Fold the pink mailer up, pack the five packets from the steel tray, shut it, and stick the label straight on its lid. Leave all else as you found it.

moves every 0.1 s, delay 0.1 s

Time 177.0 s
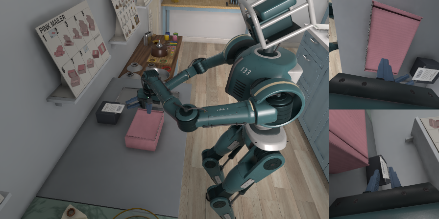C538 R446696508414507450491400502026e557664565 L479682477493600505402493519000e522634411

R488502493 L481475512498499498500
R496501498 L482477511499499499500
R500500500 L490486506
hold
hold
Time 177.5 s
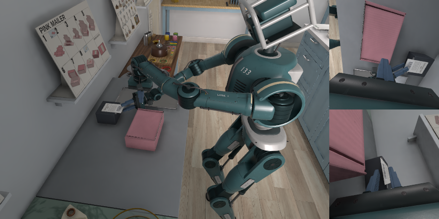C538 R441697505414507450491400502026e551663560 L471671483498600502402498519000e524623428

hold
hold
hold
R500500500500500500474 L499500500500500500524
hold
hold
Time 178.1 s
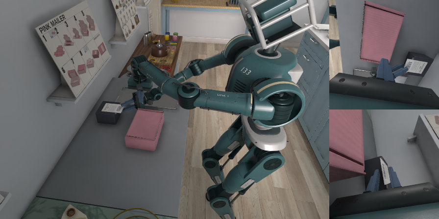C538 R441697505414507450491400502021e551663561 L470671482497600502402497519001e524623428

hold
hold
hold
R505499499
R514496497
